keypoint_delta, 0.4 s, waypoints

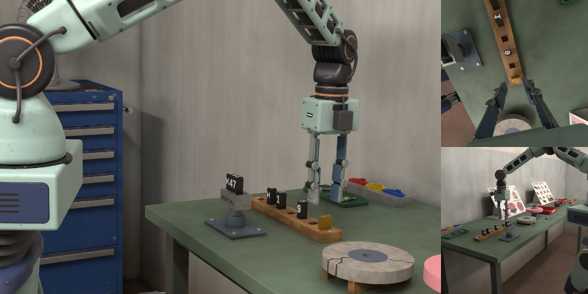R 213 342 1356, -1 100 -1, 88 1 47, 41. Base. Camera 1287, 1 19 98, 100 -3 0

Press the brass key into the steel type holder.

R500507500502502500502500500
